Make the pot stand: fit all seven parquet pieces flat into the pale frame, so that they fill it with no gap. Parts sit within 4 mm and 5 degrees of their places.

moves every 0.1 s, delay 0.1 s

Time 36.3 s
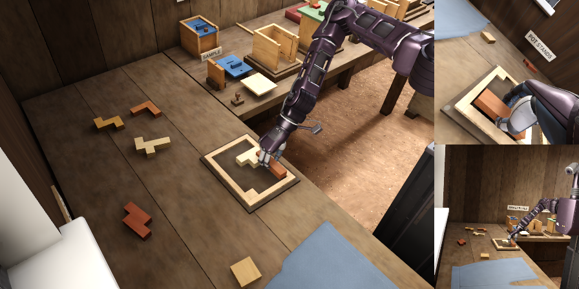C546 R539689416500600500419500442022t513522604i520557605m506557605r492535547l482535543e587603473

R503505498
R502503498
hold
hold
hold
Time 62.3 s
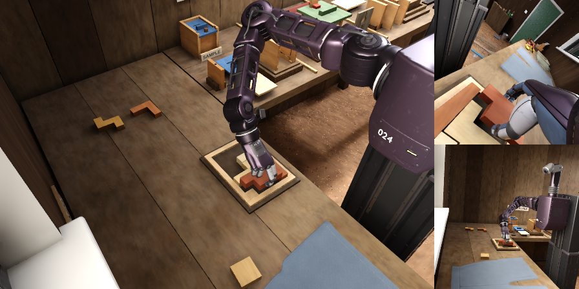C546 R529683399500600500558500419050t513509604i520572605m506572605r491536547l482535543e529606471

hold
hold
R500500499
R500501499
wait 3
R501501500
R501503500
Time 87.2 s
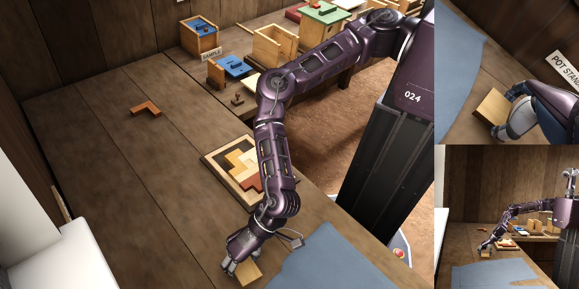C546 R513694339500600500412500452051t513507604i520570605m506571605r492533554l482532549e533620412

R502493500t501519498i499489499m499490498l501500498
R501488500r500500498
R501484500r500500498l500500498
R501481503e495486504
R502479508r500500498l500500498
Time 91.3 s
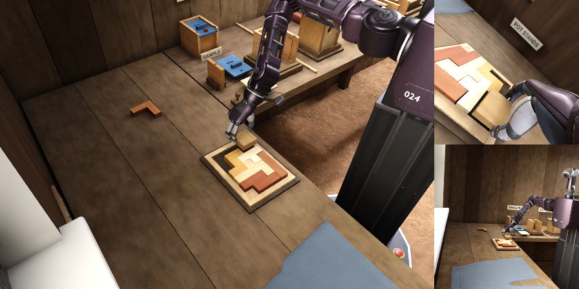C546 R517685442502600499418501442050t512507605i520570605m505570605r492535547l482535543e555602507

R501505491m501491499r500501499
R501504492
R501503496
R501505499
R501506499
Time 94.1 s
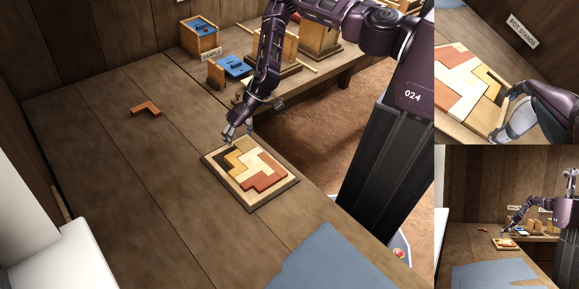C546 R514684439500600500413500450067t513500605i520580605m506580605r492534554l481534549e551602504

R476495489500515500500l501499501
R490500495500507500500
hold
R500500500501501501500
hold
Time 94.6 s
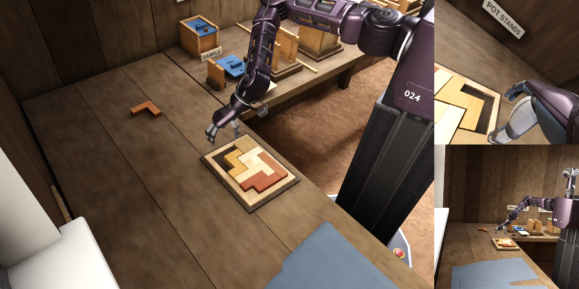C546 R504681434500600499404500470067t513500605i520580605m506580605r492534555l482533550e545603498

R501500499
hold
B500499499
B502493494
B504482484
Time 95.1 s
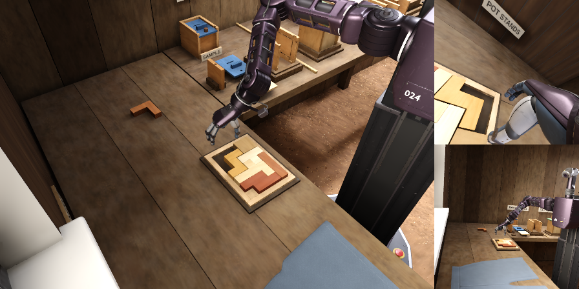C546 R504681434500600500404500471067t513500605i520580605m506580605r492534555l482533550e544604498

B506470472
B507459462
B508451455
B509447452
B509447452
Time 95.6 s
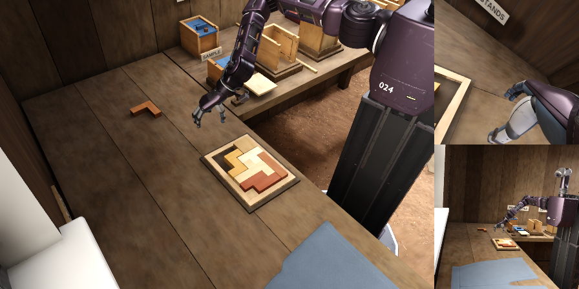C546 R491681457500600500402500481067t513500605i520580605m506580605r492534555l482533550e538604516

B508450455
B507457461
B506468470
R502498498 B504480481
hold
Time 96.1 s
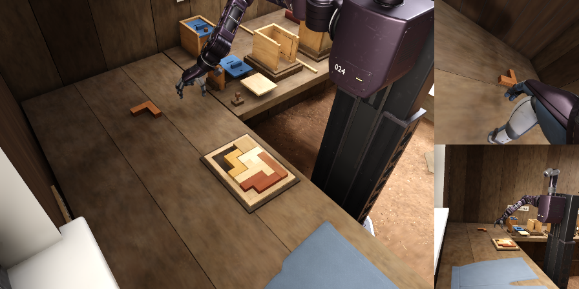C546 R475682493500600500400500496067t513500605i520580605m506580605r492534555l482533550e531604543

hold
R501499498500500500500
hold
hold
hold
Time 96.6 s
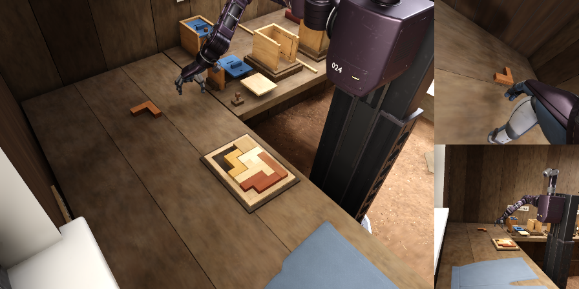C546 R475681495500600500400500497067t513500605i520580605m506580605r492534555l482533550e531604545

hold
hold
R496500498500503500500
R489501498500507500500
R474503496500515500500
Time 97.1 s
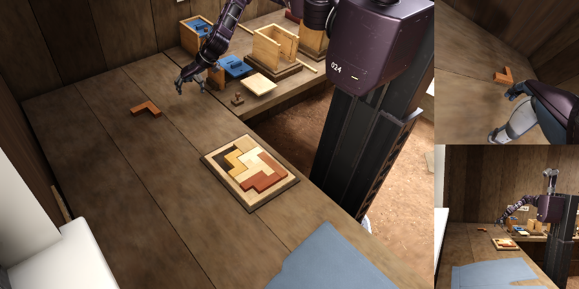C546 R475681495500600500400500497067t513500605i520580605m506580605r492534555l482533550e530604545

R459504494500524500500
R445505492500532500500
R438506491501537500500
R437507491501538500500
R440506491501537501500
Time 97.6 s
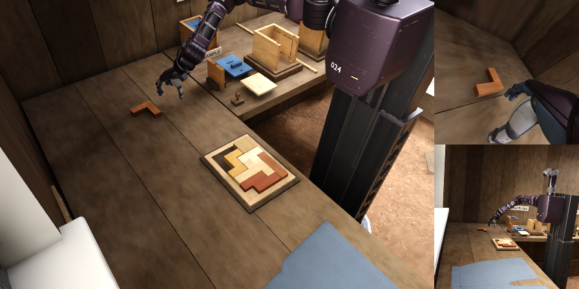C546 R453683493501600500408501539067t513500605i520580605m506580605r492534555l482533550e513607530

R451504493501531501500e468510439
R463503494501524501500e478510447
R477501496500515501500
R490501499500507501500
R497499501
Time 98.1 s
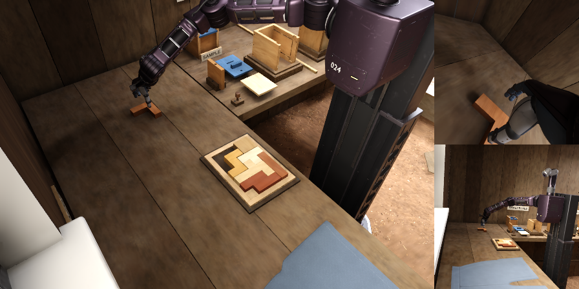C546 R431686489501600500436501577067t513500605i520580605m506580605r492534555l482533550e499612504

R500499501501501501500
hold
R501499499
hold
hold
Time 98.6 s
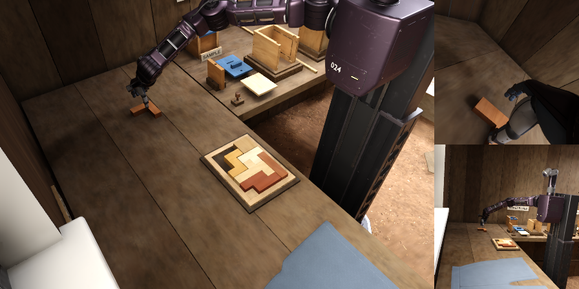C546 R430686490500600500438500579067t513500605i520580605m506580605r492534555l482533550e498613502

hold
hold
hold
R503499500
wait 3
R501501500t499505500i500495500m500494500
R502504501t499511500i500489500m500488500
R502508500t500511500i500489500m500488500
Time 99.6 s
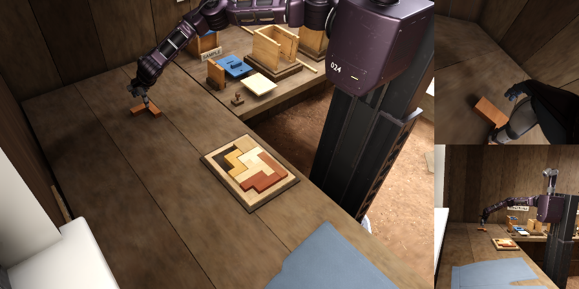C546 R430686490500600500438500579067t513500605i520579605m506579605r492534555l482533550e498613502

R502509500t500506500i500494500m500497500
R502511500t500504500m500498500
R502511500i500496500m500496500
R501509500t500503500
R501506499t500504500m500498500
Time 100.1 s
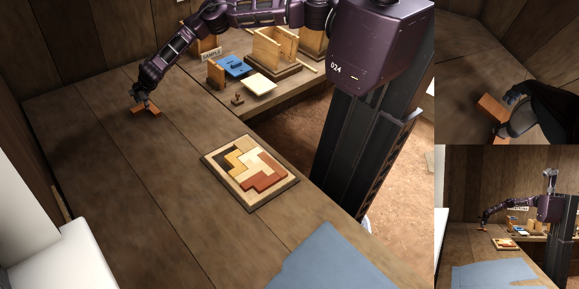C546 R430691490500600500438500579043t513511605i520568606m505568605r492534555l482533550e498616501

Rt501512498i499494499m500495499r500500498l500500498
R501500499499500500500t500503500i500498500m500498500r500499500l500501500
Rt500498500i500501500m500501500l500500501
Rl500500501
R502499500r500500501
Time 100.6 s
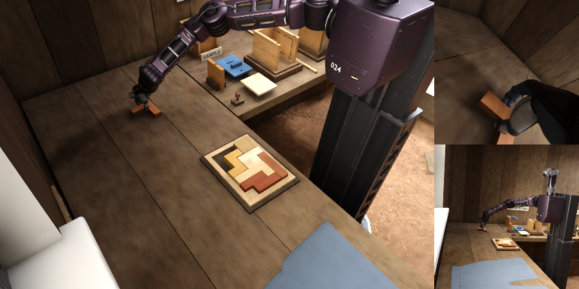C546 R430693490500600499438500579033t513517604i520563605m505563605r492533555l482533550e498617500

hold
hold
R501499500t500506500i500495500m500496500
hold
Ri500495500m500496500
Rt500505500i500495500m500496500
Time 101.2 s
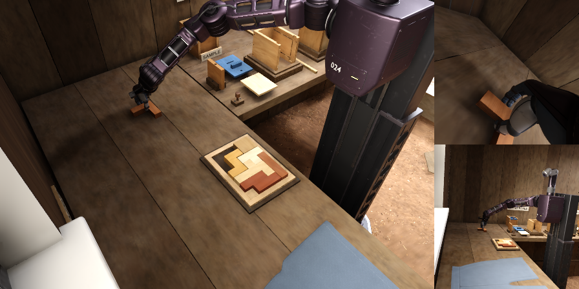C546 R430693490500600499438500579031t513518605i520561605m505562605r492533556l482533550e498617500

Rt500504500i500495500m500496500
Rt500504500i500499500m500496500
Rt500499500m500495501
Rt500504499i500497499m500499500
Rt501510498i499493499m500497499r500501498l500500499
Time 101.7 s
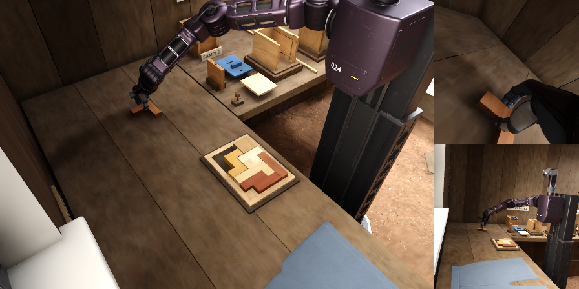C546 R430693490500600499438500579025t513521605i520558606m506558606r492533556l482533550e498617500

Rt501517495i499492498m500495497r500500497l501500498
R501497500t501517495i499492498
R501493500501500500500i499491497m499493497r500500498l501500498
R501488500i499491498r500500498l500500498
R501484499t502515496r500500498
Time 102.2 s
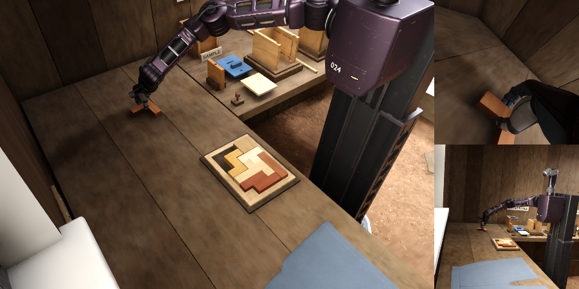C546 R430692490500600500438500579022t512523604i520557605m506558605r492534553l483533548e498616501

R503480498500499500500r500500498l500500498
R507479495500497500500
R515479487500492500500r500500498l500501498
R525479476500485500500
R536482465500478500500e507485522
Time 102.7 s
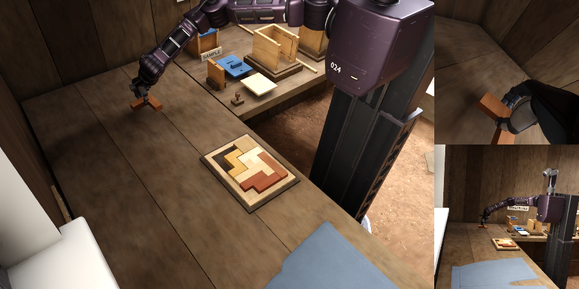C546 R433684488500600500435500576022t512522604i520557606m505558605r492533550l482533545e499611506

R544487458500474500500r500501499l500501498e507488519
R548493455500472499500e506494514
R548496454500470499500e504498509
R548497453499470499500r499501499e501499502
R549498452499470499500e499500498
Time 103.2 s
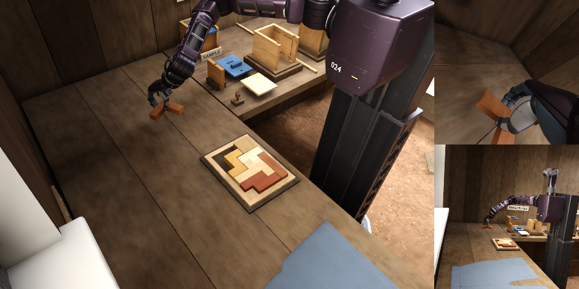C546 R450678470500600501411499546022t512522604i520557606m505557605r492534548l482535543e502607514

R549499452500470499500e497502494
R549502453500470499500e495503489
R549503453500470499500e493503483
R548504453500470500500r500501499e491503477
R548506453500470500500
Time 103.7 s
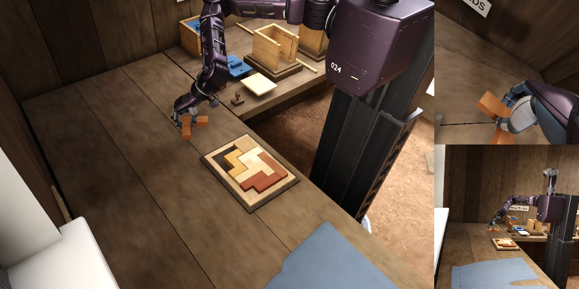C546 R476678445500600500400500492022t512522604i520557606m505557605r491535548l482535543e500607510

R547507455500471499500
R541507460499475499500
R534507467499479499500
R523506478500486500500e497505481
R513505488500492500500e498500488
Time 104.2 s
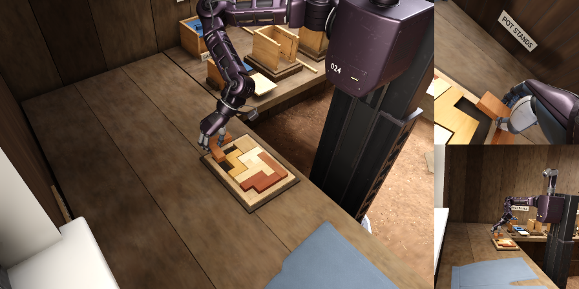C546 R497681424500600500414500448022t512522604i520557606m505557605r491536547l482535543e496611496

R506504495e499500495
hold
hold
hold
R501500499
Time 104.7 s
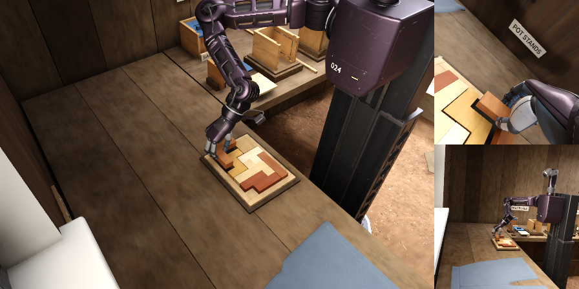C546 R500683421500600500418500442022t512522604i520557606m505557605r491536547l482535543e496612493

hold
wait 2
R500501500498500499500
R500503500497501499500
R500506500
R502509500
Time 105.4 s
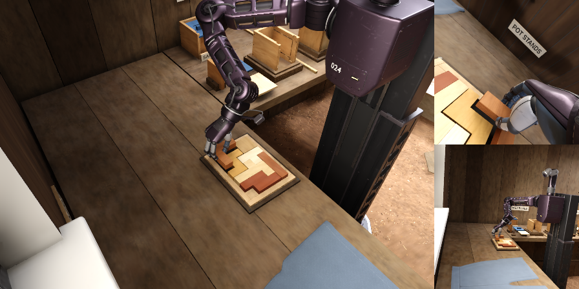C546 R500684421501600499418500442022t512522604i520557606m505557605r491536547l482535543e496613494

R505509499
R508507499
R507503499
R504501500
R502500500
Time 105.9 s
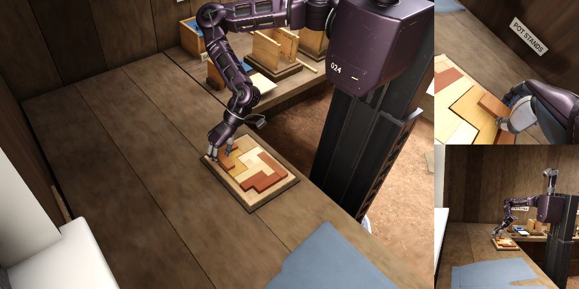C546 R502688421501600497418499443022t512522604i520557606m505557605r491536547l482535543e496616493

R501500500500500499500
hold
R501499500500500500500
hold
Rt503516496i499490497
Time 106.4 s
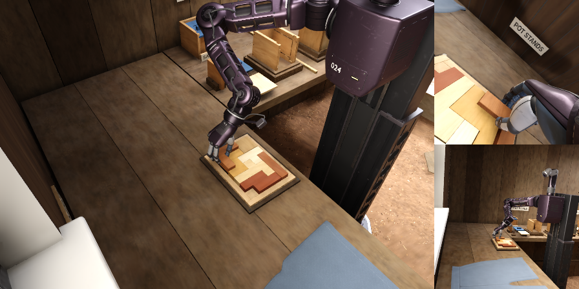C546 R502688421502600497418500443022t512522604i520557606m505557605r491536547l482535543e497616493

R501500499t501508498i499495499m500497499
Rt499500500i500500501m500499500
Rt500498500i500502500m500502500
Rt500496500i500504500m500504500
Rt500490500i500511499m500511500r500500501l500500501
Rt500479499i500522499m500522500r500497503l500499504
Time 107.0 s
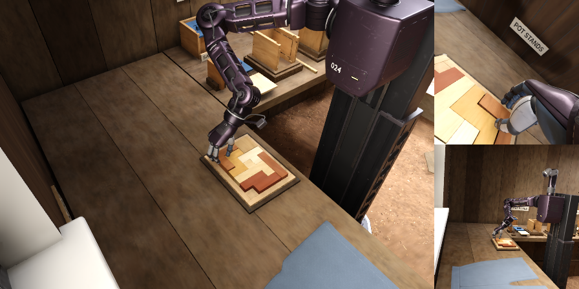C546 R502688421502600497418500443027t512520605i520559606m505559605r491536547l482535543e496616493

Rt500480499i500520499r500498505
Rt501486500i500512500r500499503
Rr500500502l501498503
Rt500499500r500500502l501499503
R501496500501500501500l501500503
R501490500502500501500r500500502l500500501
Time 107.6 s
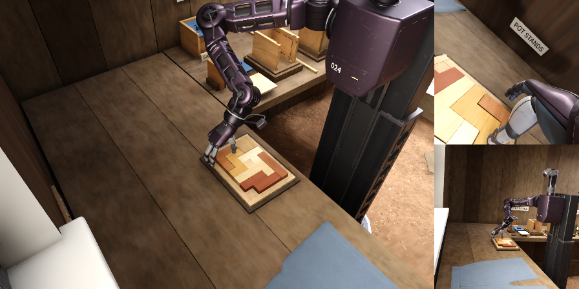C546 R502688421502600497418500443071t513497605i520581606m505581605r492534552l482532548e496616493

R501484499503500502500r500500502l500500501
R501482499
R502483499r500500502
R501484500r500500501e499488501
R501483499
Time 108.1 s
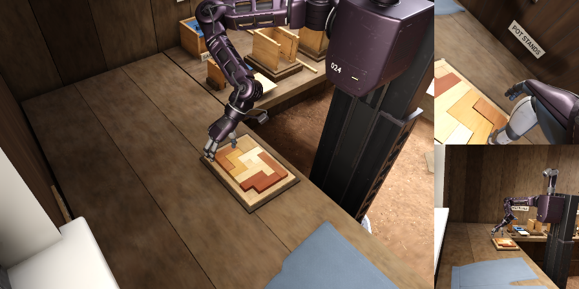C546 R502682421500600500418500443071t512498604i520581606m505581605r492534555l482533550e496612492

R501481499
R501479499
R501479500
R501479500
R501480500
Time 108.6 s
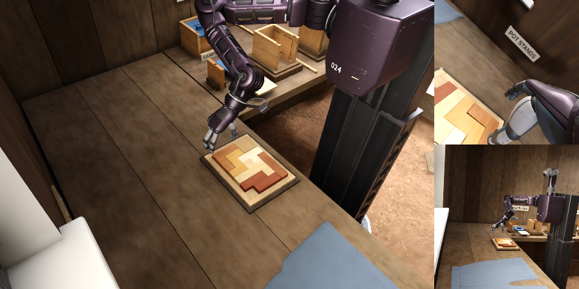C546 R502672421500600500418500443071t512498604i520581606m505581605r492533555l482533550e495606494

R501482499
R501485499e499486501
R501490499e500485500
R501494499
Re500494499
